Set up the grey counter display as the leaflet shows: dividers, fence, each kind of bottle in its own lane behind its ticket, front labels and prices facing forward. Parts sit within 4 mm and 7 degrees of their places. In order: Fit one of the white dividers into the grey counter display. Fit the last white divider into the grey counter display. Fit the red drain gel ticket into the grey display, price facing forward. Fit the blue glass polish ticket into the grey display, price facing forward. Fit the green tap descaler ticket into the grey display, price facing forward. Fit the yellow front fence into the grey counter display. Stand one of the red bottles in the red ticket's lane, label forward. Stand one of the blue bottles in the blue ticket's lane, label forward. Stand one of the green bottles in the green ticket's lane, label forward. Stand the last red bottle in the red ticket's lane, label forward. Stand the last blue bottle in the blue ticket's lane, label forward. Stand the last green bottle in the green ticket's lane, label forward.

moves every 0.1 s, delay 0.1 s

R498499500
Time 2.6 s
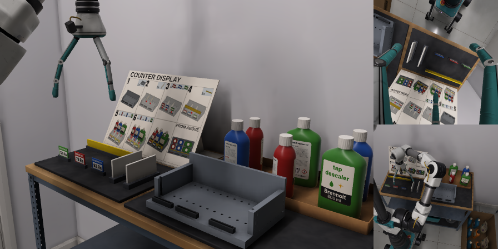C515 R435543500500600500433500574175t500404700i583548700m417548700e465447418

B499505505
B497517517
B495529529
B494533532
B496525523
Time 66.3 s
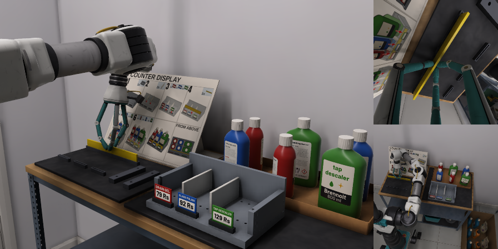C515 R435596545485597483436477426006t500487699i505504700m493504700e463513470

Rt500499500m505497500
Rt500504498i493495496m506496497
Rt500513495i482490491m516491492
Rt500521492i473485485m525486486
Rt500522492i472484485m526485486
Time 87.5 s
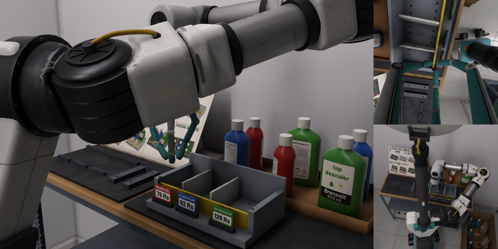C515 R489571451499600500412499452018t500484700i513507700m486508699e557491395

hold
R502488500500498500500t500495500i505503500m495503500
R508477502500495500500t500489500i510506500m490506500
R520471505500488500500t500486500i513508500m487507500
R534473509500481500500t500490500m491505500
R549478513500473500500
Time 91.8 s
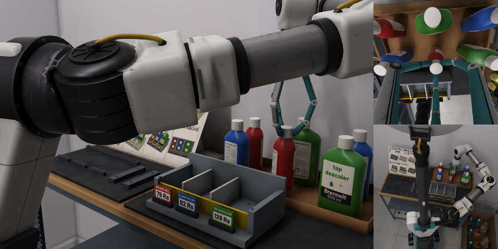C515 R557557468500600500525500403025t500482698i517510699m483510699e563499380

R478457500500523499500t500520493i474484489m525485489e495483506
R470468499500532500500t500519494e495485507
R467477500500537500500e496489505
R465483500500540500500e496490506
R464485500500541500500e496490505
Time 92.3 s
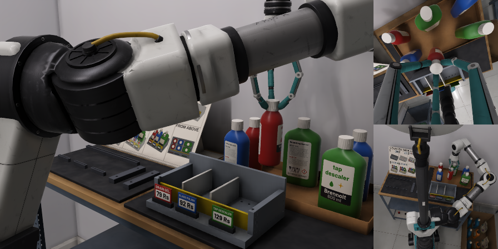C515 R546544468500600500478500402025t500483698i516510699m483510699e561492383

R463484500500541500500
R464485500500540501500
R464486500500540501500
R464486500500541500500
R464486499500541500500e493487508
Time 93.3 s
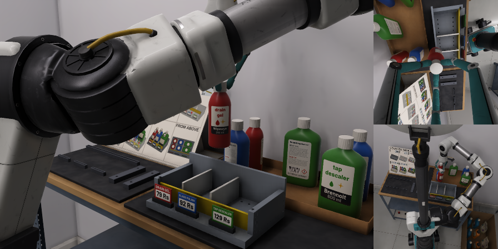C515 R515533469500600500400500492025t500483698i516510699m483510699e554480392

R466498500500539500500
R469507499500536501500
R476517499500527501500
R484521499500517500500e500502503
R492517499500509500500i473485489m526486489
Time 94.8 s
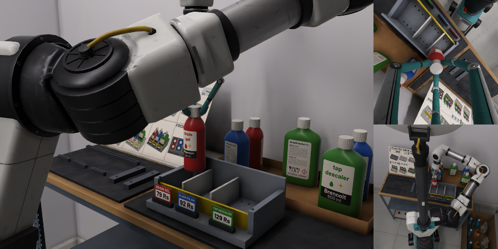C515 R503552469499600500409499542025t500483698i516510699m483511699e553483396

R498528499
R498519499
R499509499e502503498
hold
hold
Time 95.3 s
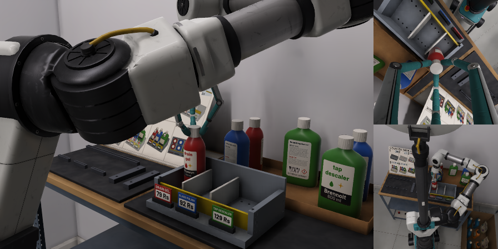C515 R503562469499600500409499542025t500483698i516510699m483511699e554486397

R498498499
hold
Rt500492500i505503500m494504500
Rt500493499i507504499
Ri506503499m494504499
R499499500t500492500i508505500m492504500
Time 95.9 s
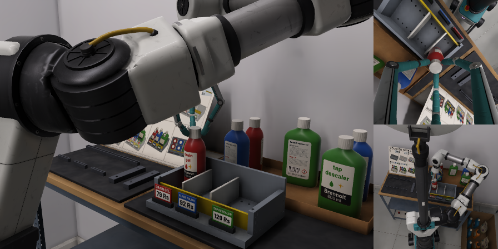C515 R503561469499600500409499542038t500476697i522513698m478514699e554485397

Rt500493502i506503501
Ri504502501m497501501
Ri501500501
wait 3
R498486499
R499473500500499500500
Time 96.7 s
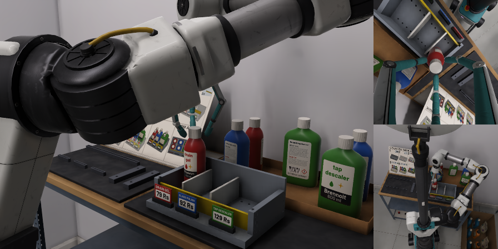C515 R503561469499600500409499542050t500469699i527516700m473516699e554485397

R503460503500493500500
R507458506500485500500
R513464511500474500500
R518475514500465500500
R521487516500460499500e500505505
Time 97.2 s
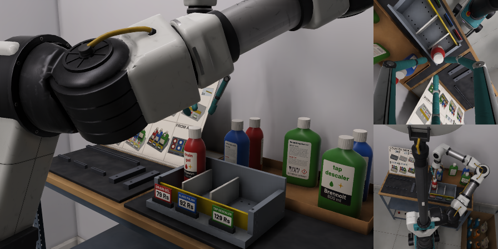C515 R506546472499600500402499522050t500469699i527516700m473516699e553482397

R522495518500459499500e501507505
R522501518501459499500e501508506
R522504518501458499500e502510506
R523506517501458499500e502511506
R523506517500458499500e501510507
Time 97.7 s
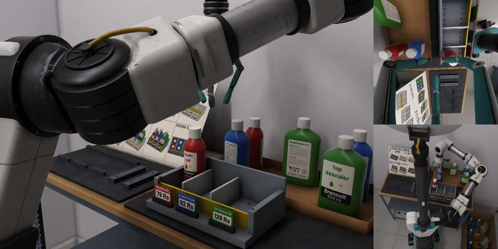C515 R517545480499600500409499459050t500469699i527516700m473516699e553485400

R523506517500458500500
R522506517501458500500
R521508516501459500500
R519510515501462499500
R515515512501471499500
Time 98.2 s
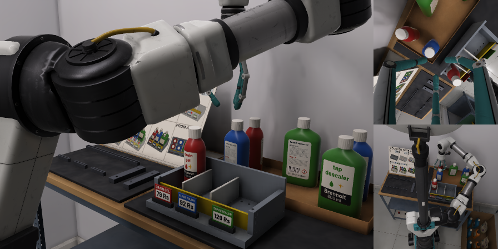C515 R528549488499600499452499412050t500469699i527516700m473516699e553490404

R510519508501480499500
R505514504
R501507501500496500500
R498500500500499500500
hold
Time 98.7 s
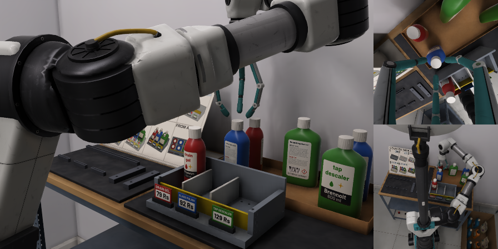C515 R532555491500600500474500403050t500469699i527516700m473516699e554493405

R498498499
R498500499t500503500i497498500m502498500
R498508499t500505500i495497500m504497500
R497516499t500505500
R497521499t500505500i495497500m504498500
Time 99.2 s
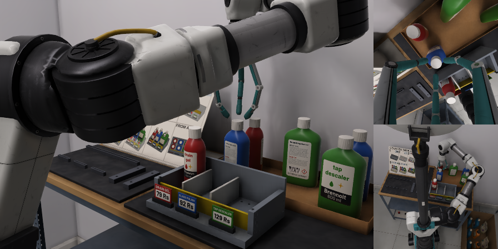C515 R531558491500600500474500403040t500474699i523513700m476514699e554494405

R498519499t500505500i495497500m504498500
R499512499t500505500i495497500m504498500
Rt500505500i495497500m504498500
Rt500505500i500500499m503498500
Rt500499500m503498500
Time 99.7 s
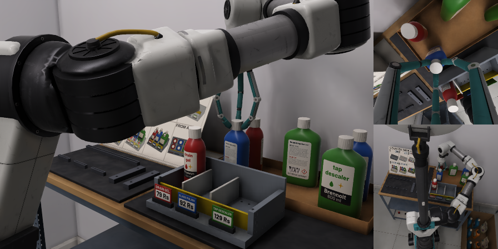C515 R531563491500600500474500403029t500481700i519511700m482511699e555496405

Rt500499500i501500500m500500501
R498499499t500508497i488493497m508495497
Rt500516495i481489494m516490494
Rt500514496i483490494m515491494
Rt500515495i481489493m517490493
Rt500514496
hold
R498497499
R498491499e499494498
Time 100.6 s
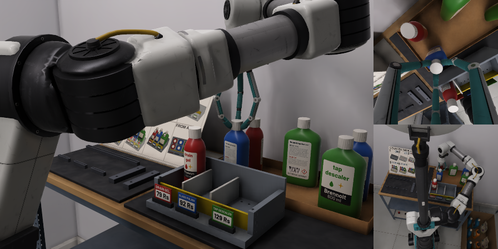C515 R531563490500600500474500403025t500482699i517510699m484510699e555496405

R498482499e498491499
R498466499501499500500t500515495i480487492m518490493
R497454498501496500500t500517495i477486491m521488492
R496454495500486500500t500519493i475484489m524487490
R494462491500476499500t500520493i473484489m525486490
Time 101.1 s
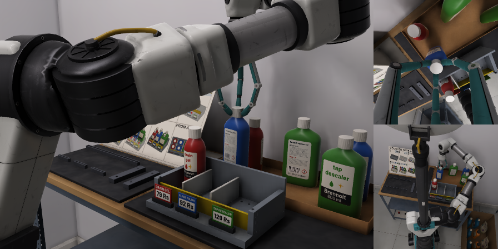C515 R531550490500600500480500402025t500482699i517511699m484510699e553490404

R494472488500467499500
R493477486500463499500
R493479485500461500500
R492479485499460500500
R492480485500460500500e502496492
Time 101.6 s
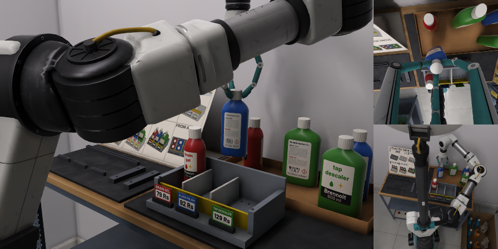C515 R528540484500600500535500406025t500483699i517511699m484510699e554488401

R492480485500460500500e502496492
R492480485500460500500i474483488m525487489e502497492
R492480485499460500500e502499494
R491480485499460500500e501496493
R491479485500460500500e500490490
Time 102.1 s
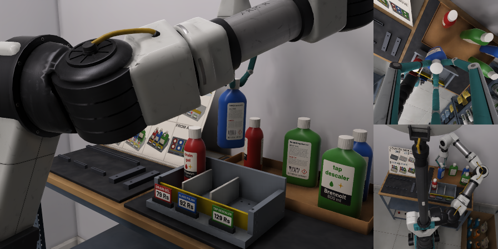C515 R525532478500600500583500445025t500483699i517511699m484510699e554486398

R492480485500460500500e500489488
R492480485500460500500e499487488
R492480485500460499500e499489489
R492480485500460500500e498487489
R492480485500460500500e498487488
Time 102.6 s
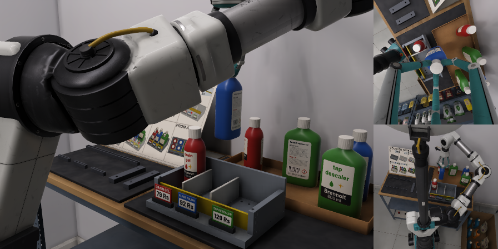C515 R522524472500600501600500504025t500483699i517511699m484510699e553480393

R492482485499460500500e499491490
R492485485500460499500e500493489
R492489485500460500500e501495489
R492492485500460500500e503499489
R492496485500460500500e504503491
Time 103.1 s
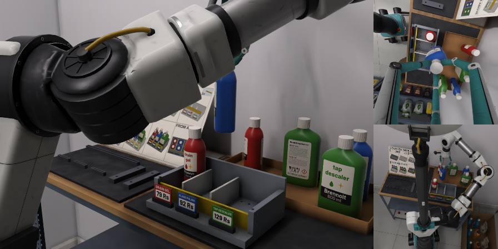C515 R520519465500600501579499562025t500483699i517511699m484510699e553476388

R492500486500460500500
R492503486500461500500
R492506486499462500500
R493511486499464499500t500519494i473483488m525487490
R494523489500472500500e509516491
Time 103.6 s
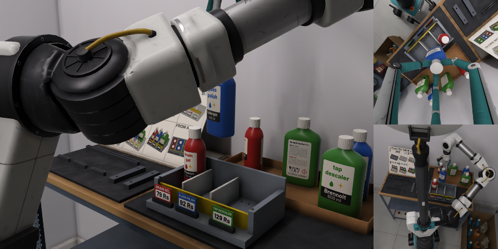C515 R517522459500600500530500595025t500483699i517511699m484510699e556481386

R495532493500481500500e510518490
R497535496500490500500e509518492
R498531498e507515494
R498519499
hold
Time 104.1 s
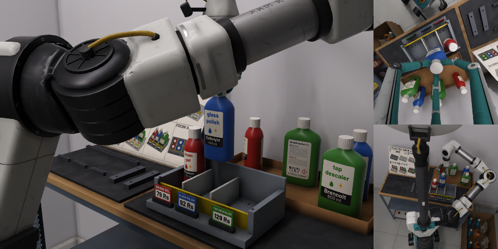C515 R516536457500600500512500599025t500483699i517510699m484510699e559487383

hold
hold
R500506499501500501500
R501515499501499502500
R501527499i472483487
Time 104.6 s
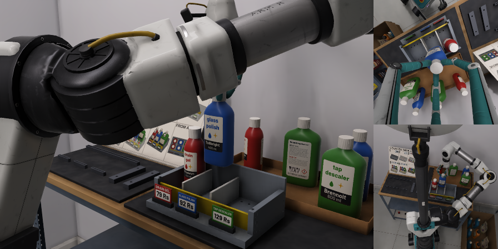C515 R516539457499600501512499599025t500483699i517510699m484510699e559489382

R500534499
R498538499
R498535499e505515495
R499527499e503509495
R498518499e502506496
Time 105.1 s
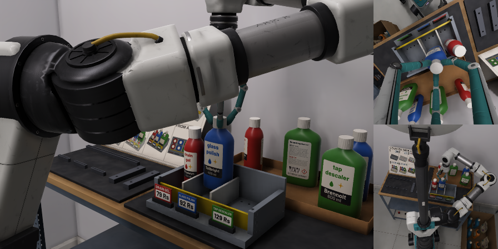C515 R517555457498600501512499599025t500483699i517510699m484510699e562495381

R498509499
hold
hold
hold
Rt500492500i505503499m493504500
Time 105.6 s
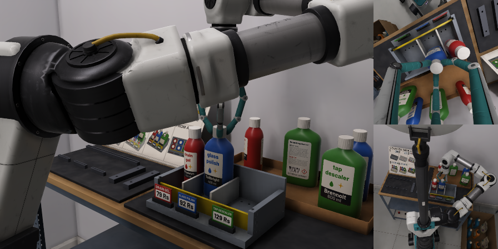C515 R517558457498600501512499599025t500483699i517510699m484510699e562496380

Rt500493499i506504499
Ri506504499m494504499
R499499500t500492500i508505500m493505500
Rt500493501i506503501m495503500
Ri503501501m497501501
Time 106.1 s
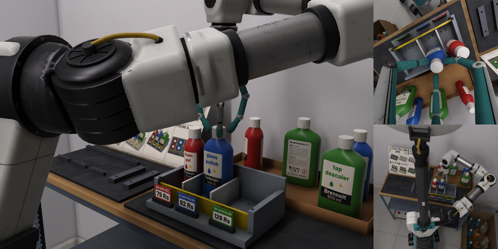C515 R517558457498600501512499599048t500471698i527516698m474516698e562496380

Rt500499501
R498499499t500500501
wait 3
R499488499t500499500m499500500
R499476499
R503463499500501499500
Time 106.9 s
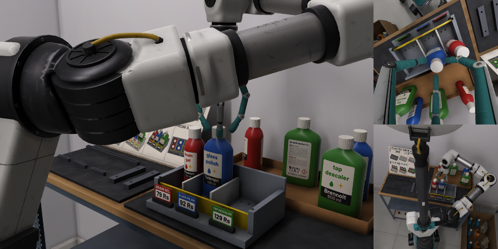C515 R517555457498600501512499599050t500469700i527516699m473516699e562495380

R508458498500503499500
R520462496500507500500
R533471494500510500500
R547486491500514500500e505506474
R557497490500517499500e506510471
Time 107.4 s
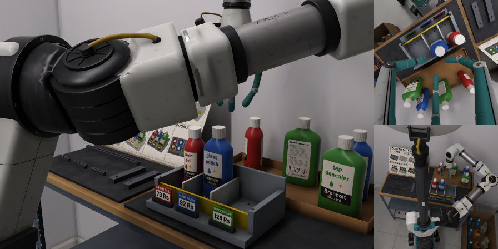C515 R528541455498600502523499597050t500468700i527516699m473516699e562493375

R564504489499520499500e506513471
R567506488499520499500e505514475
R568507488499520499500e504514478
R567506488500520499500e503512481
R566506488500521499500e502509485
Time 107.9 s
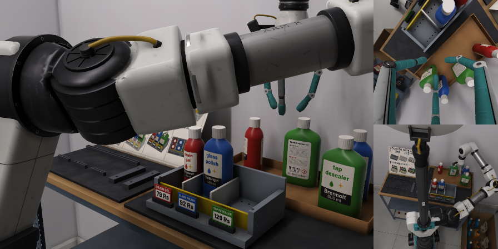C515 R558544450499600501551500586050t500468700i527516699m473516699e564498364

R565506489500520499500
R558508490499518498500
R548511492499514498500
R531516494500510498500
R517519496500506499500
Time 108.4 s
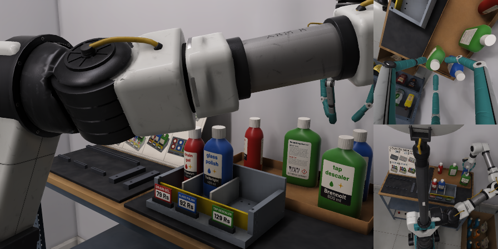C515 R583549446500600500572500570050t500468700i527516699m473516699e564501362

R506515498
hold
hold
hold
hold
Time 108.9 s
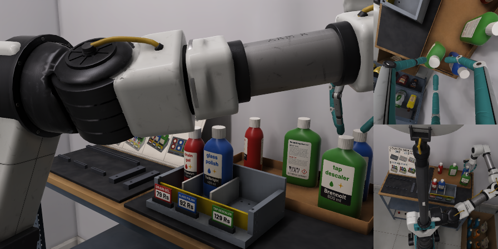C515 R585553445500600500573500568050t500468700i527516699m473516699e564503361

R497507498t500503500i498499500m502499500
R495516496t500505500i496498500m504498500
R495521496t500505500
R497519498t500505500i497498500m504498500
R498511499t500505500i497498500m504498500
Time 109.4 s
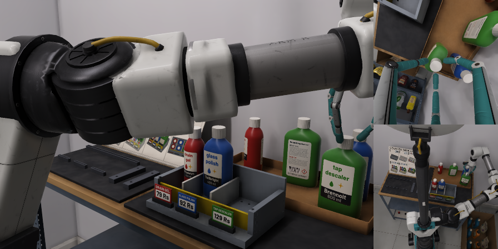C515 R584560444500600500573500568040t500474700i523514699m477514699e565505359

Rt500505500i497498500m503498500
Rt500505500i497498501m503498501
Rt500505500i497498501m503498501
R498499500t500505500i496498500m504498500
Rt500501500i495497500m501499500
